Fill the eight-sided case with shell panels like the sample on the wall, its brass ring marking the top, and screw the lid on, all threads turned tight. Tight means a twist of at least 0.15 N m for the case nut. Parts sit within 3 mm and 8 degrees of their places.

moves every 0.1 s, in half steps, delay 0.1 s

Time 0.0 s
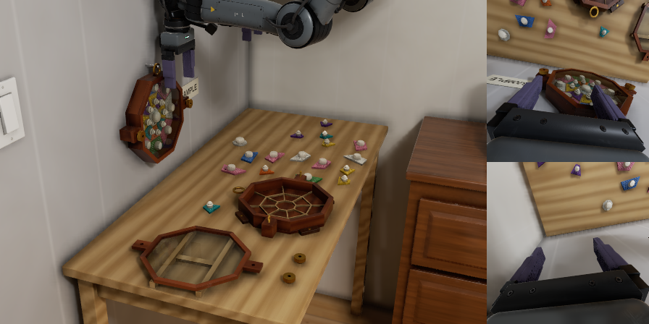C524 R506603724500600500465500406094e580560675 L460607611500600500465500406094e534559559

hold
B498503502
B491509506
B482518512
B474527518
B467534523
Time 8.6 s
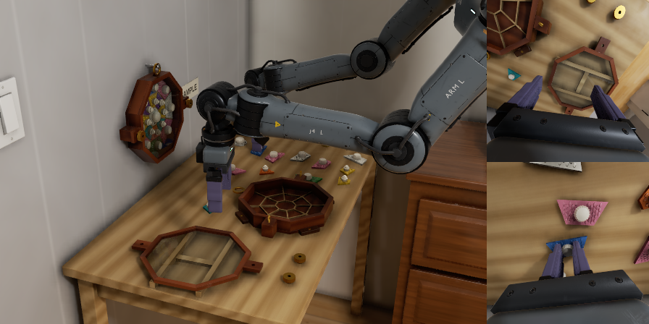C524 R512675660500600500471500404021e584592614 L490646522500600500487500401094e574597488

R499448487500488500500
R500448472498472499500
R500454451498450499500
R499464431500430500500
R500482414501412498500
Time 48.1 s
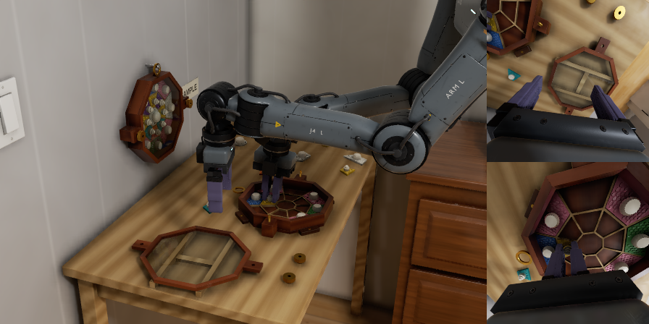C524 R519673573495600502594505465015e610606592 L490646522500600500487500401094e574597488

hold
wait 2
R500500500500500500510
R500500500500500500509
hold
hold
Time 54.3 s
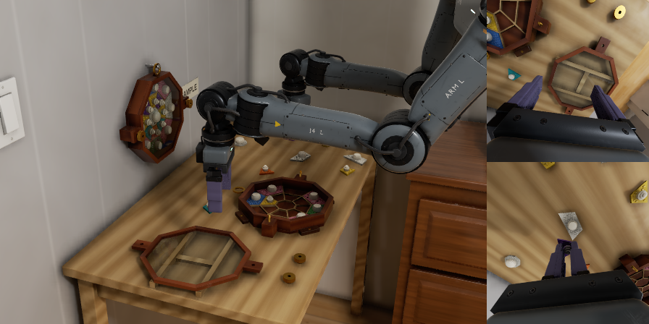C524 R535659640500600500560500420015e617607600 L490646522500600500487500401094e574597488

R477500383500512500500
R477500383500510500500
R477500383498510499500
R477500383498512499500
R477500383500512500500
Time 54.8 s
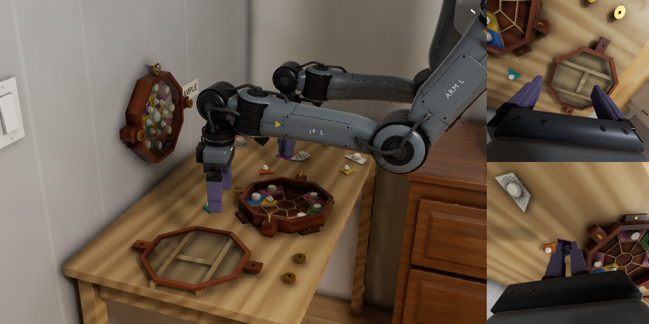C524 R530659610500600500552500414015e619608597 L490646522500600500487500401094e574597488

R480502389499510502500
R480506399497510501500
R486516417498508499500
R488522437500506500500
R492526460
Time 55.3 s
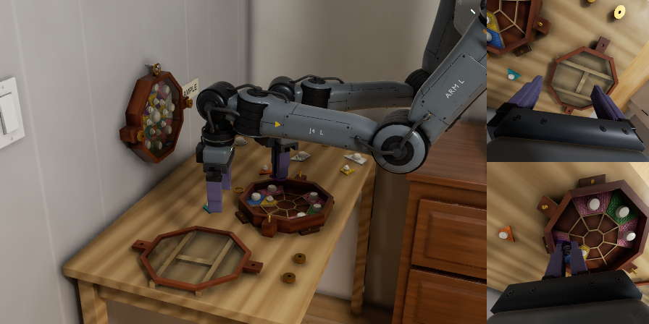C524 R525662583500600500543500410015e614607593 L490646522500600500487500401094e574597488

R495526479
R498516493
hold
hold
hold
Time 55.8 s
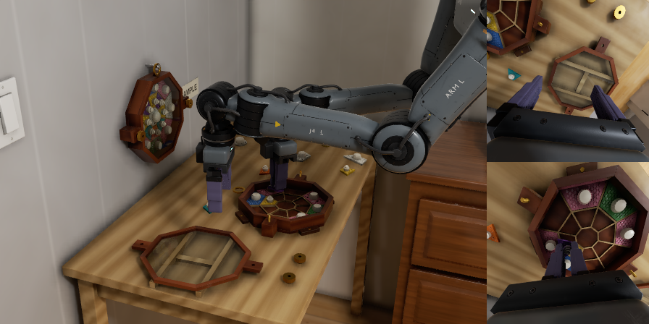C524 R524666579500600500543500410015e613607591 L490646522500600500487500401094e574597488

R500512500515502506500
R501524503527502513500
R503526503520500510500
R502520501
R501512496498500499500
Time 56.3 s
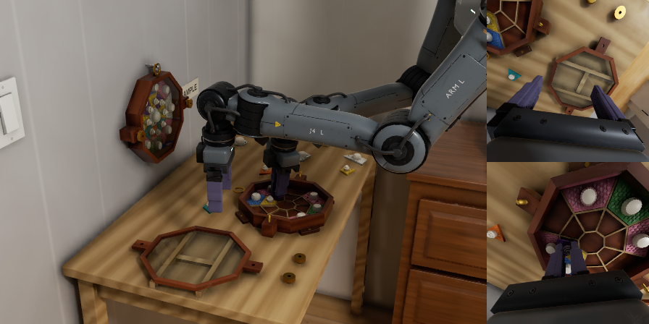C524 R524671579494599513542515410015e612606598 L490646522500600500487500401094e574597488

R502508494494500498500
R501508498483500493500
R498508499477500489500
R500504500484500492500
hold
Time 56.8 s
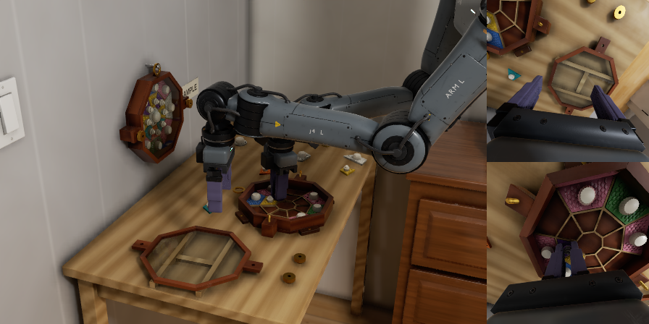C524 R524673579500600501542501409015e613607591 L490646522500600500487500401094e574597488

hold
hold
R500500500500500500510
R500500500500500500509
hold
hold
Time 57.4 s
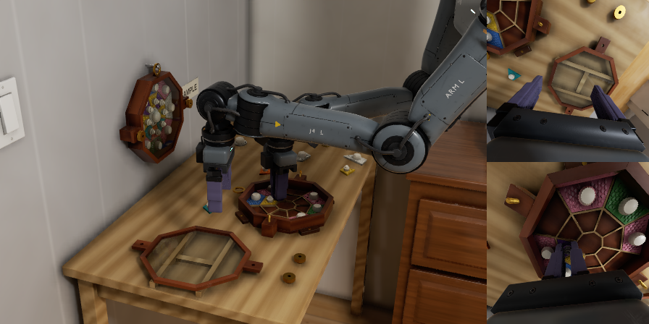C524 R524673579500600500542500409025e613607589 L490646522500600500487500401094e574597488

hold
hold
R499496502
R500478500
R501458503500500500510
R507452514500504500500
